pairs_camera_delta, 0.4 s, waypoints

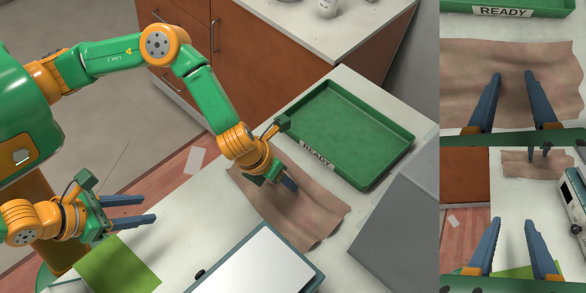R -143 117 784, 65 3 76, 54 68 -48, 36. L 138 75 898, 48 37 80, 67 43 -60, 36. Camera 802, 1 -59 -81

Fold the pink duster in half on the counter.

R: position x=+0 y=+0 z=+0 | L: position x=+1 y=+4 z=+6
